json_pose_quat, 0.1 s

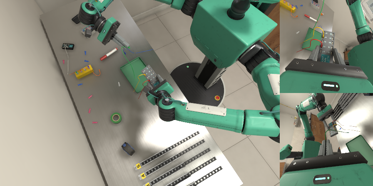R 574 -161 336, -32 85 -41, 64 -12 -76, 2. L 543 16 230, -31 -80 -51, -90 7 43, 49. Base. Camera 782 293 988, -18 -33 -93, -82 57 -4
{"right": {"position": [0.574, -0.161, 0.336], "rotation": [0.541, -0.747, -0.382, -0.060], "gripper": 0.002}, "left": {"position": [0.543, 0.016, 0.230], "rotation": [0.465, 0.661, -0.566, 0.163], "gripper": 0.049}, "base": [0.000, 0.000, 0.000]}

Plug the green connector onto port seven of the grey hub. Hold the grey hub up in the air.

{"right": {"position": [0.549, -0.160, 0.342], "rotation": [0.511, -0.746, -0.420, -0.077], "gripper": 0.000}, "left": {"rotation": [0.466, 0.661, -0.566, 0.164], "gripper": 0.040}}
